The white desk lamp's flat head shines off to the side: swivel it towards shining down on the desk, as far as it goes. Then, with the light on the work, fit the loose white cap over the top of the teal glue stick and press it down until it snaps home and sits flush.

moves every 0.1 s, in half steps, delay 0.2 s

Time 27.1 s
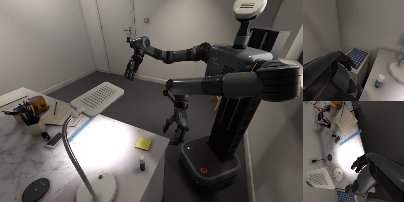C534 R467579435493521403454586522050t516513624i527579625m506580624r484580621e534588535 L517623357448582477460500592056t516489623i527417625m506417625r487459566e582545334

hold
hold
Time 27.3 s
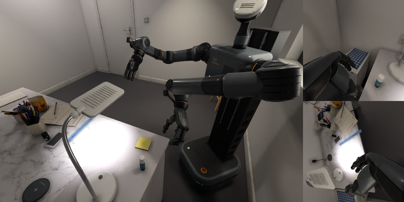C534 R467579435493521403454586522050t516513624i527579625m506580624r484580621e534588535 L517623357448582477460500592056t516489623i527417625m506417625r487459566e582545334

done
